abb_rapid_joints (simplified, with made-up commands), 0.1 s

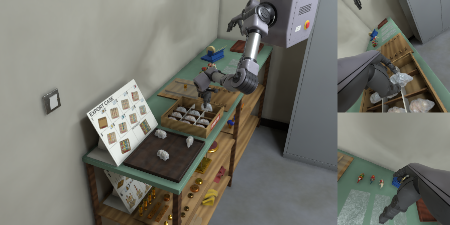R joints -47 140 122 8 -28 133, 507 -299 345, 0 0 -100, 100 0 0, 96, tips 15 -12 123, 26 105 124, 5 106 125, -16 106 122, -40 102 103. L joints -40 45 125 63 -49 -52, 242 308 115, 3 -1 -100, -46 89 -2, 15, tips 14 -26 124, 22 -66 125, 5 -45 63, -12 -43 55, -28 -40 51. Torso joints 670. Base. Camera -829 1655 1081, 61 -60 -51, -70 -72 0
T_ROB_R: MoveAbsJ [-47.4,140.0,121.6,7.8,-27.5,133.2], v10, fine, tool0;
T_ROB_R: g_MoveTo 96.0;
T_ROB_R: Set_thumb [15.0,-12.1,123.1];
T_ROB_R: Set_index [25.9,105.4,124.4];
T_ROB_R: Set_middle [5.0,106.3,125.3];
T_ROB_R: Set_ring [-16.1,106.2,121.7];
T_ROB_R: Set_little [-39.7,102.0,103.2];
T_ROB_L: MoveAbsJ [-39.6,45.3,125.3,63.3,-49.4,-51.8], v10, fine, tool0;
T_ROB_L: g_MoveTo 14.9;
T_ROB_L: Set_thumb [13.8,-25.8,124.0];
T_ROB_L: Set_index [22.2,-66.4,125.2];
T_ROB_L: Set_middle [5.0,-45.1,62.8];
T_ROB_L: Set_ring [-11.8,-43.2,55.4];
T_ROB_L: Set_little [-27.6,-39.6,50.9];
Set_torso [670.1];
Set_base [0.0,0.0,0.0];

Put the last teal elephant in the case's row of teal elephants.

T_ROB_R: MoveAbsJ [-47.4,140.2,121.6,7.7,-27.5,133.5], v10, fine, tool0;
T_ROB_R: Set_thumb [15.0,-12.0,123.1];
T_ROB_L: MoveAbsJ [-40.8,43.5,125.8,62.1,-49.7,-52.8], v150, fine, tool0;
T_ROB_L: g_MoveTo 0.2;
T_ROB_L: Set_thumb [18.3,-47.2,117.8];
T_ROB_L: Set_index [20.2,-44.8,117.3];
T_ROB_L: Set_ring [-11.6,-43.3,55.4];
T_ROB_L: Set_little [-27.4,-39.7,50.8];
Set_base [0.0,-0.1,0.0];
